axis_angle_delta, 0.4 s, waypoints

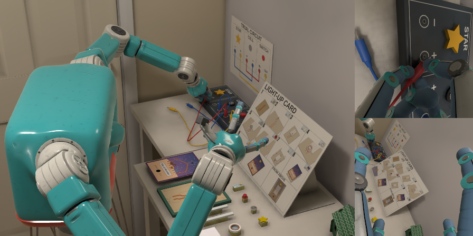R 438 -194 432, 32 94 -11, 94 -33 -12, 126, tips 0 -73 123, 72 0 123, 0 72 123, -72 0 123. L 422 713 48, 37 43 -83, 27 80 53, 0, tips 0 25 123, 9 0 126, 0 17 79, -11 0 125. Base. Camera 290 -1390 1159, 1 87 -50, 100 -2 -2

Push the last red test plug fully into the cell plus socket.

left position: 0.0 0.0 -0.5; rotation: -0.87 0.50 0.01 0.8; thumb: 0.0 0.0 0.0; index: -1.0 0.0 -0.4; middle: 0.0 0.0 0.1; ring: 0.8 0.0 -0.3
